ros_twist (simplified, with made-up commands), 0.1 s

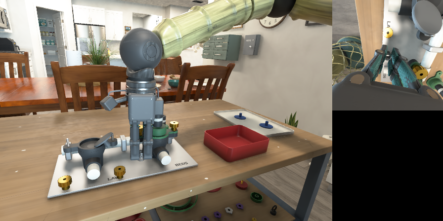R 585 246 871, 0 1 -100, 92 -40 0, 14. Camera 221 424 1105, 79 -53 -31, -55 -83 4

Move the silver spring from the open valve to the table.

twist: {linear: {x: -0.004, y: -0.002, z: -0.091}, angular: {x: 0.00, y: 0.00, z: 0.00}}
gripper: {position: 0.011}
